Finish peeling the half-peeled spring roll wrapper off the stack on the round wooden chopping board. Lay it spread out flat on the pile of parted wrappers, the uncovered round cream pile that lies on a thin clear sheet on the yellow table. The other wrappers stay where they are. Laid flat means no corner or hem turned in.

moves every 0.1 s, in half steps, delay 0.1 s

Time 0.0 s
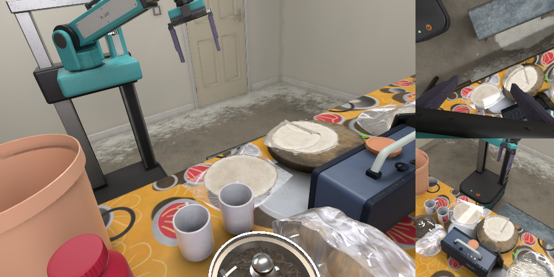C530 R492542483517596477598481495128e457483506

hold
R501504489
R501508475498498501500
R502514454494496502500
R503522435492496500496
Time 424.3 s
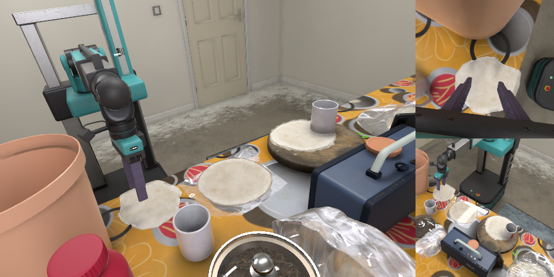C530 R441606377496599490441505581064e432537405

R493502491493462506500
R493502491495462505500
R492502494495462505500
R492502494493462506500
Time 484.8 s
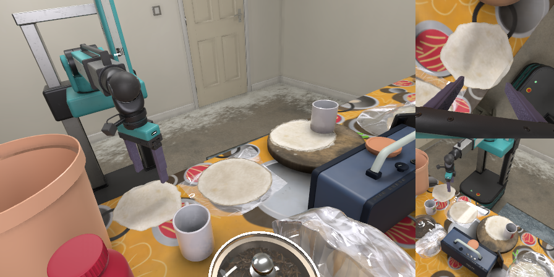C530 R447607396500600501419499559100e434537416

R491494498494486510500
R489492499493484510500
R487490497493482512500
R487490497492480515500
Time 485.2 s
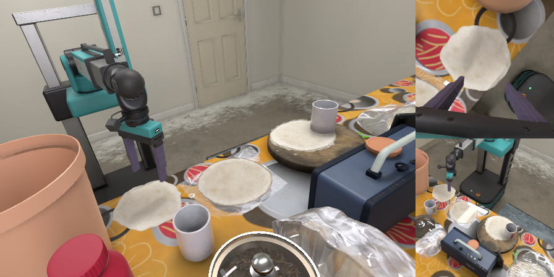C530 R445606396493600497414496551100e436536419

R487492497492478515500
R485492498490476517500
R482490497488474518500
R482490497489472520500
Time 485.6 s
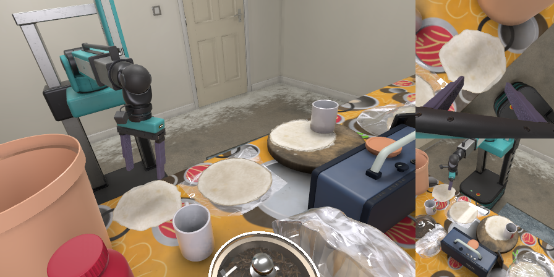C530 R442604396484598489408489538100e439536423

R482490497489470520500
R482490497489470522500
R483490499488470522500
R485490498487468520500
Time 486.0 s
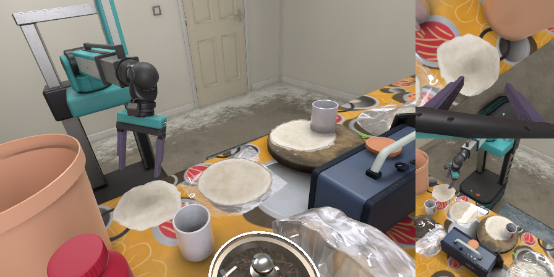C530 R439601395474594477404478519100e442536430

R483492499487468520500
R485492500487470520500
R488492501488470522500
R487492499488470522500
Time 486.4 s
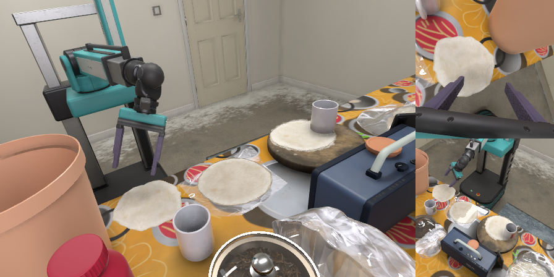C530 R435600395467586462407464500100e442539440

R490494501488470522500
R490494501489470520503
R492494502489468520500
R492494502487468520500
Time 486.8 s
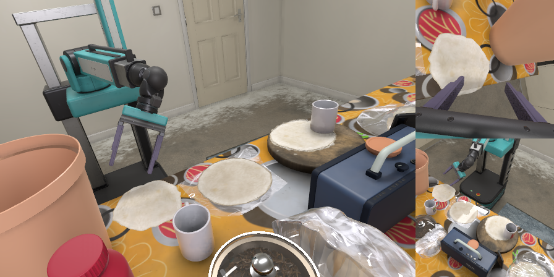C530 R433598395464577447415450484100e441543450

R493494504487470520500
R493496506488472522500
R494498508489482522500
R493498510491492521500
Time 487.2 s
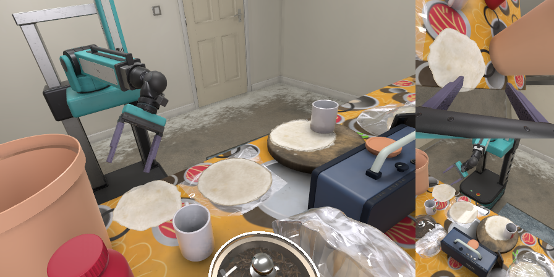C530 R432597395466568435427438473103e437548460

R493500512493498519500
R494500514493502519500
R492500515493502521503
R494502514493502521500
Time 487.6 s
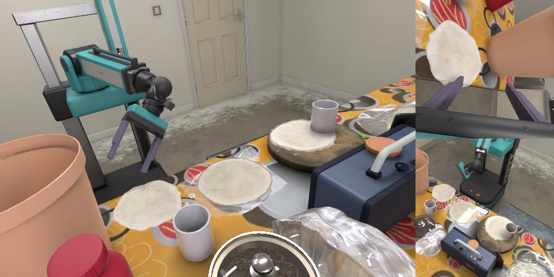C530 R430597398460557428440424473103e439554465

R494504514493502521500
R496504514493502521504
R497506513493502521500
R496506514493502519500
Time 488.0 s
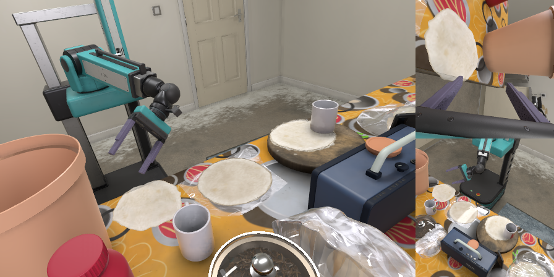C530 R429597401451547426452415478107e444560468

R497508513491502519500
R497508513491502521500
R499510513493502521500
R499510513493502521503
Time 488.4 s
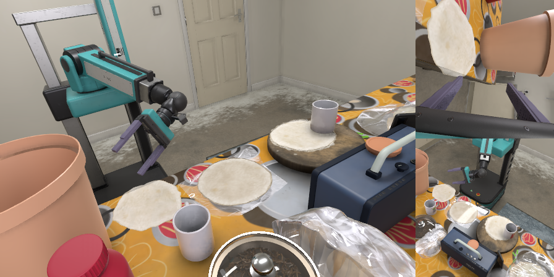C530 R428599404444534424465408484107e448568471

R501510510493502519500
R501512510493504519504
R503514510493502521500
R505516509493502521500
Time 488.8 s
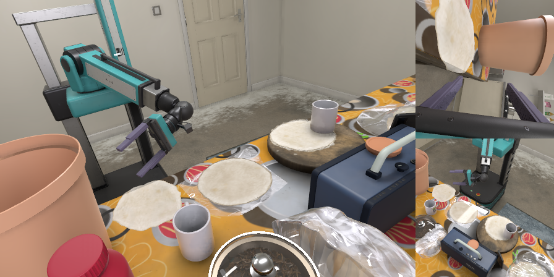C530 R428601406440524424476403489107e451577473

R505516509493502521500
R506516507493502519500
R505518505494502516500
R503518503495502512500
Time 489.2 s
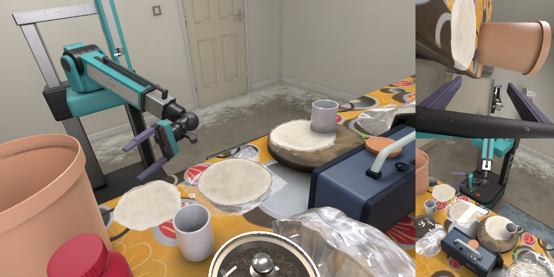C530 R429604408436509424493400494111e455588474

R500518500
R499516498501500502500
hold
R500506500
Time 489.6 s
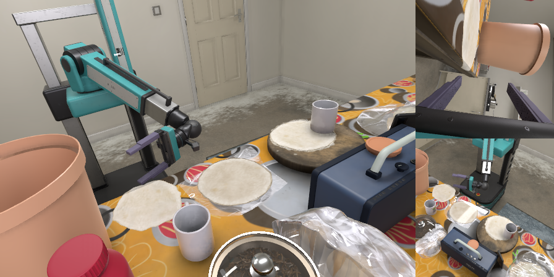C530 R430608408435504424498400497111e456595473

hold
hold
hold
R499506498498500499500
R497514497
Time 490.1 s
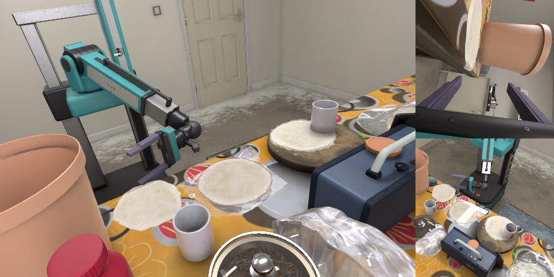C530 R430609408435504424498400496111e456595473

R498516494
R500516494
R501514496
R501514496
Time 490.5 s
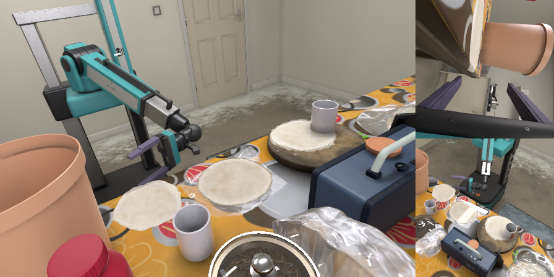C530 R430612407435503424498400498111e456598472

R501512496
R501510498
R501508498
R501508498
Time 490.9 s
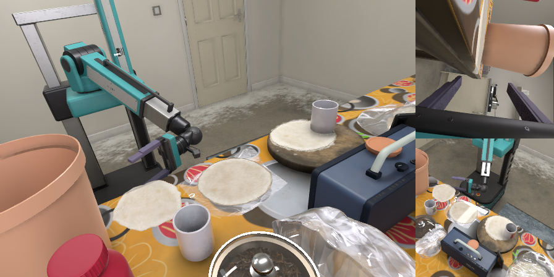C530 R430614407435503424498400497111e457600472

R501506496
R501504498
R501502498
hold
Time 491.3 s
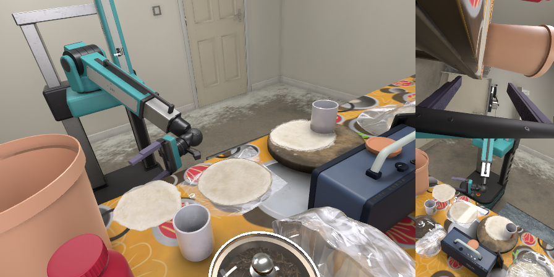C530 R430616406435503424498400497111e457602471

hold
hold
R497506503500502500460
R493514506498506501460
R494518502498510501460
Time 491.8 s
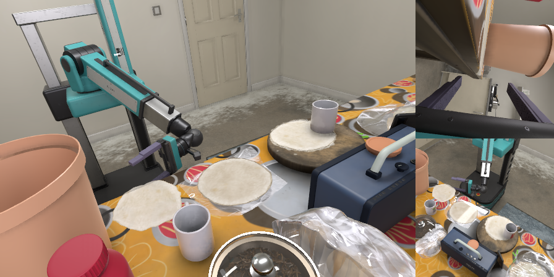C530 R430617406434503425498400498111e457602471

R498516492498512501500
R504512484501508502460
R507508479501504502460
R507504481500502500460
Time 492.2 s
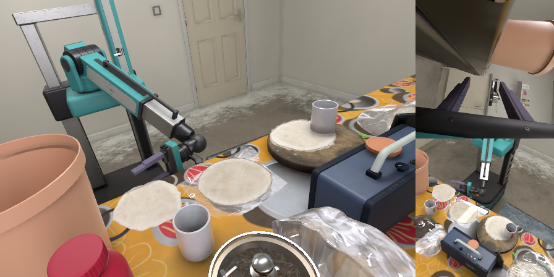C530 R430620405429502429499400499071e460606467

R508500483500502500463
R506500490500500500500
hold
hold
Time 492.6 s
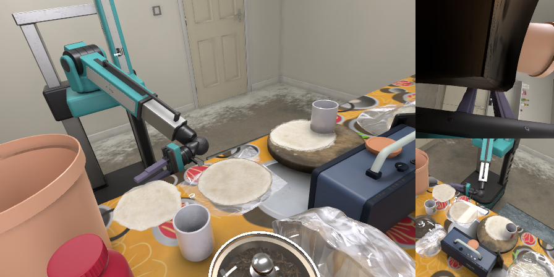C530 R431620402429502430499400499030e463607463

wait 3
R501498498500500500488
R501498498500500500479
hold
hold
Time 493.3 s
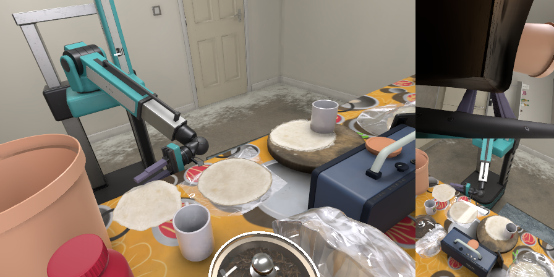C530 R431620402429502430499400499030e462607463

hold
hold
R500500500500500500497
hold
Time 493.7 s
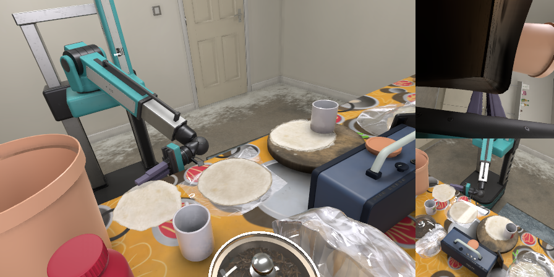C530 R431620402429502430499400499009e462607463

R500500500500500500507
hold
hold
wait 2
R500500500500500500495
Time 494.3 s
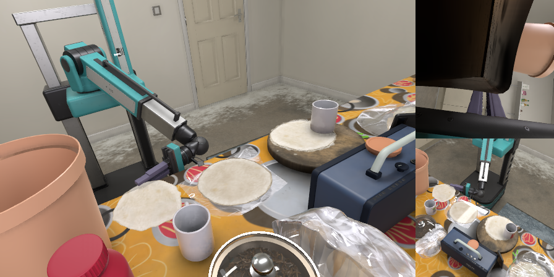C530 R431620402429502430499400499008e462607463

hold
hold
hold
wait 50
R499500504
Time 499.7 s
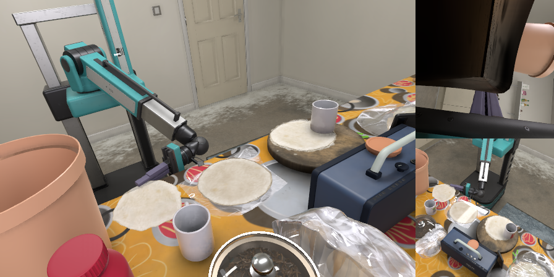C530 R431620402429502430499400499002e462607463

R498500509
R499498511
R499498511
R499498511
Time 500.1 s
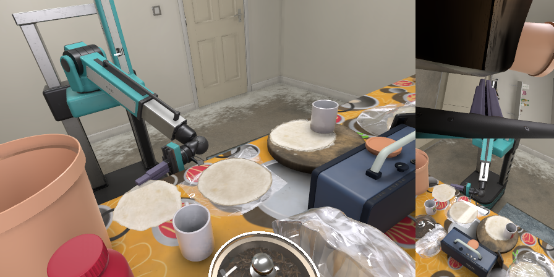C530 R431620403429502430499400499002e462607464

R499500511
R497500513
R497498513
hold
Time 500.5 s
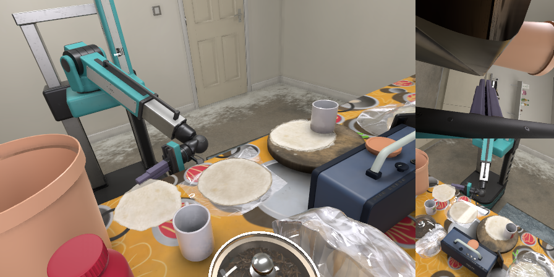C530 R430620405429502429499400499002e462606466

R500500506
R499500504
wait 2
R498500507
R494498510
R493498512
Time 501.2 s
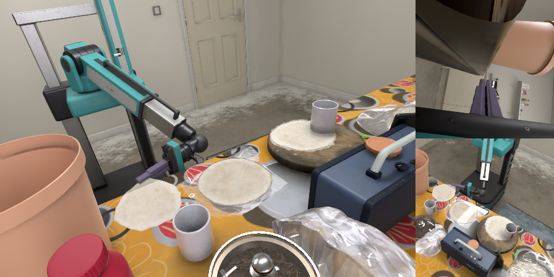C530 R430620405429502429499400499002e462606467

R493498512
R493498512
R493498512
R493498512
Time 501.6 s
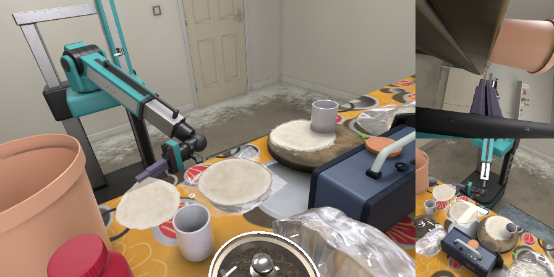C530 R430619407429502429499400499002e461606468

R493500512
R494500510
hold
hold
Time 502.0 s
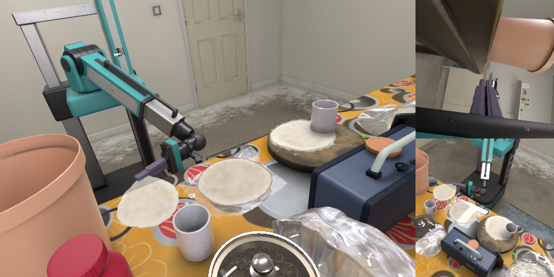C530 R429619408429502429499400499002e460606470

R499500502
R499502498
R499504496
R501504496500502500520
hold
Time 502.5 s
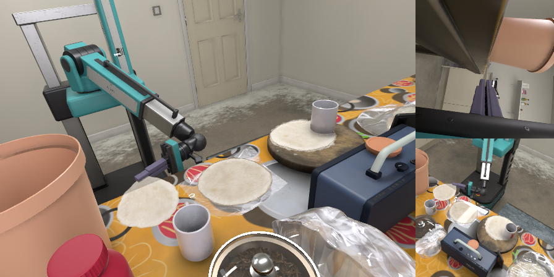C530 R429620408429502429499400499002e460606469

R499500498500500500500
hold
R500500500
hold
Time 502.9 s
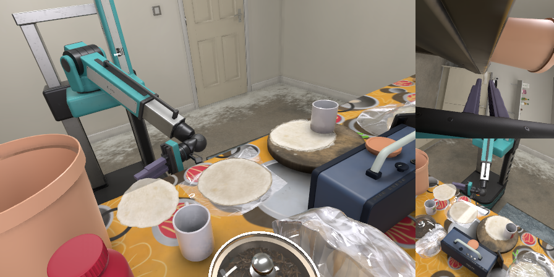C530 R429620407429502430499400499022e460606468

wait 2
R500502500500500500518
R498506501
R497506497500502500500
R493504490500506500500
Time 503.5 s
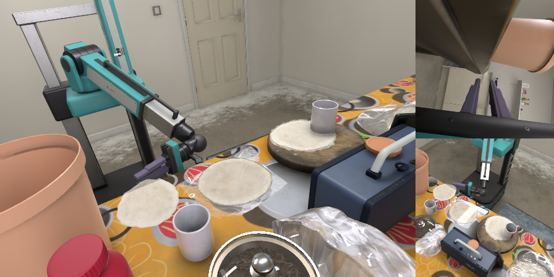C530 R429620407429502430499400499022e460607469

R490502480
R489502474
R490500472
R491498476500500500490
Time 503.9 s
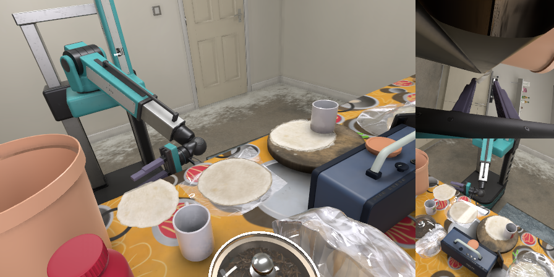C530 R427621404427502432499400499040e460608464

R495496483
R500496492500500500476
R501496496
R500496500
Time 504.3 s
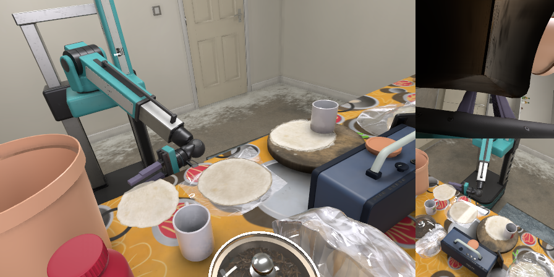C530 R426621400427502432499400499019e459607461

hold
R500498500
hold
hold
hold
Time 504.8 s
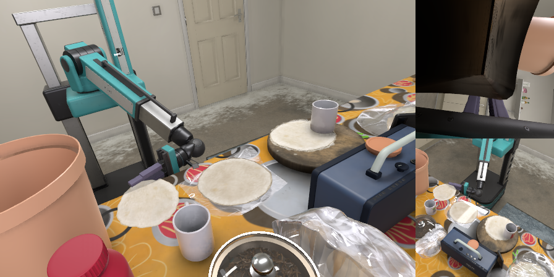C530 R426620400427502432499400499016e459607461

R499498502
R496496507
R493494512
R491496513
R491496513
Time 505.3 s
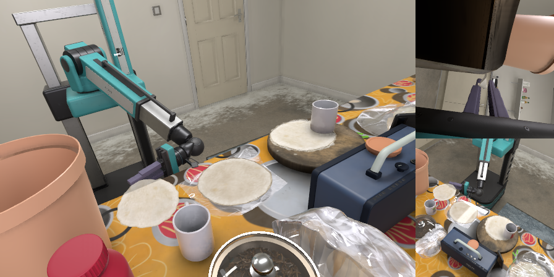C530 R425619402427502432499400499016e458606462

R491498513
R489498513
R489500513
hold
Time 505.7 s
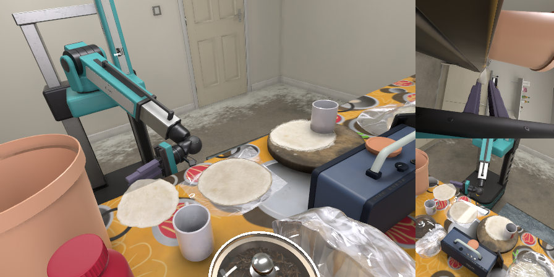C530 R423619405427502432499400499016e456605465

hold
hold
R509502510500496500523
R518506520500494500540
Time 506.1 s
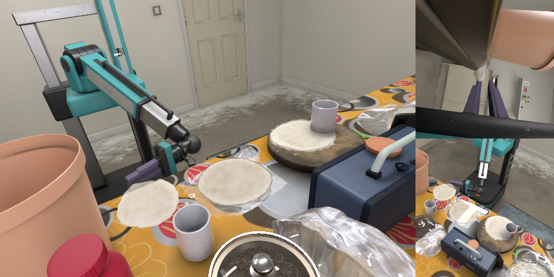C530 R422619405427502432499400499016e456605466

R525508522500494500540
R530508517500494500540
R533508514500492500500
R532508512500492500500
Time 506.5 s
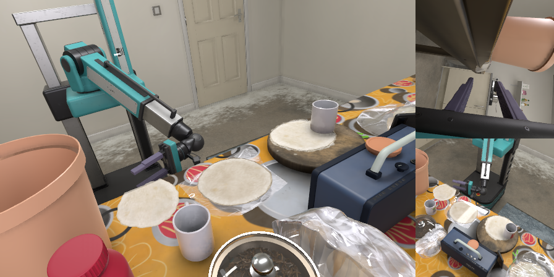C530 R428620409431502428499400499056e458607471

R532506510
R529504508
R518502503
hold
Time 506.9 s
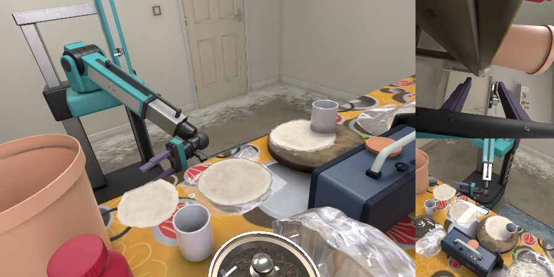C530 R434622411433502426499400499064e462608474

R500500500
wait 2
R512502497500498500486
R523506494500498500476
R530508488500498500500
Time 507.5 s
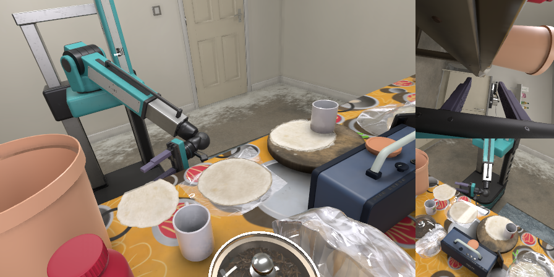C530 R435622411433502426499400499064e463608474

R526506482500498500468
R518502484
R509498487500498500477
R502492493
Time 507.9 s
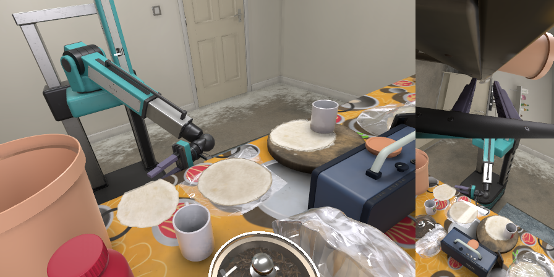C530 R440623408434502425499400499032e468610472

R499488496500500500496
R498486499
R498486499
R496486501
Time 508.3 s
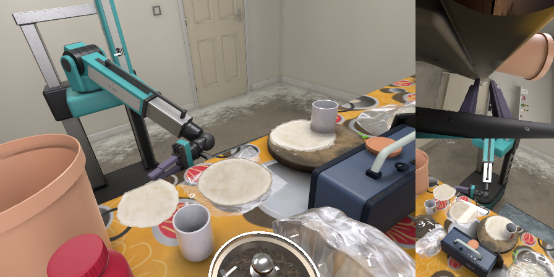C530 R441621407434502425499400499025e468608471

R496488501
hold
R498498501500500500497
hold
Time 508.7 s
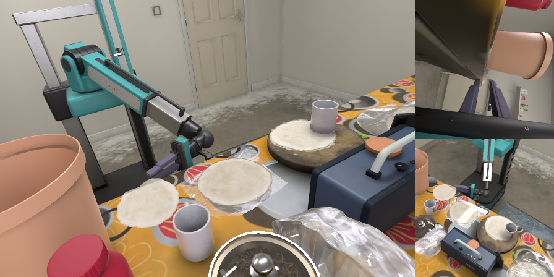C530 R440619408434502425499400499025e467606471

hold
hold
hold
hold
hold
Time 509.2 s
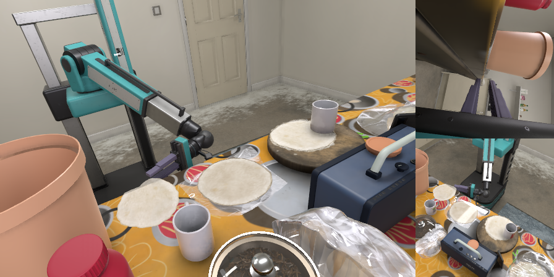C530 R440619408434502425499400499022e467606471

hold
R497498503
R494496508
R493496510
R492498508
R494498508
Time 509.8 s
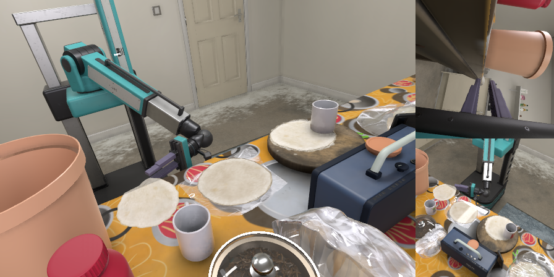C530 R439618409434502425499400499022e466605472

R494498508
hold
hold
hold
